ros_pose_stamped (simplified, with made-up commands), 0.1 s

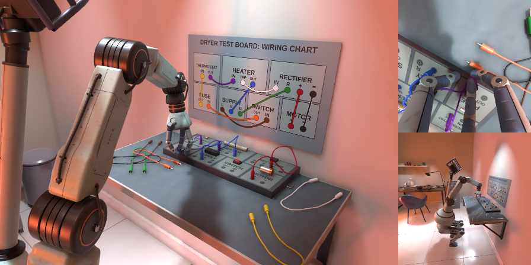R 485 142 49, -1 -18 -98, 3 98 -18, 21, tips 0 -19 146, 19 10 147, 11 9 134. Base. Camera -222 -545 505, 71 61 -36, 66 -76 1
pose: {position: {x: 0.4851, y: 0.1424, z: 0.0489}, orientation: {x: -0.017, y: -0.996, z: 0.092, w: 0.005}}
gripper: {position: 0.0205}
thumb: {thumb_x: 0.0000, thumb_y: -0.0188, thumb_z: 0.1464}
index: {index_x: 0.0195, index_y: 0.0097, index_z: 0.1475}
middle: {middle_x: 0.0112, middle_y: 0.0087, middle_z: 0.1340}
base: {forward: 0.0000, left: 0.0000, turn_left: 0.000}

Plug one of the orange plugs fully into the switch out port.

pose: {position: {x: 0.5000, y: 0.1403, z: 0.0508}, orientation: {x: -0.017, y: -0.997, z: 0.074, w: 0.004}}
gripper: {position: 0.0161}
thumb: {thumb_x: 0.0000, thumb_y: -0.0190, thumb_z: 0.1464}
index: {index_x: 0.0145, index_y: 0.0097, index_z: 0.1465}
middle: {middle_x: 0.0042, middle_y: 0.0097, middle_z: 0.1370}
base: {forward: 0.0003, left: 0.0001, turn_left: 0.000}
